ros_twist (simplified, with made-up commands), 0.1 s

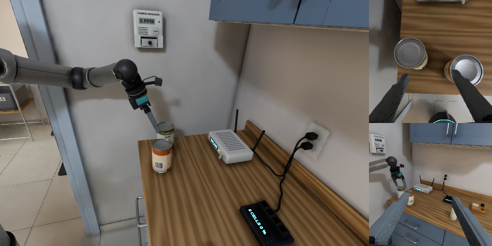R 387 -95 365, 33 94 -7, 94 -33 0, 80. L 348 520 153, 25 30 -92, 78 -62 1, 80. Camera 735 12 516, -39 78 -48, 87 48 7

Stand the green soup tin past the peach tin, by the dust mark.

right_twist: {linear: {x: 0.000, y: 0.000, z: 0.000}, angular: {x: 0.00, y: 0.00, z: 0.00}}
right_gripper: {position: 0.080}
left_twist: {linear: {x: -0.065, y: 0.081, z: -0.010}, angular: {x: 0.02, y: 0.01, z: 0.18}}
left_gripper: {position: 0.080}
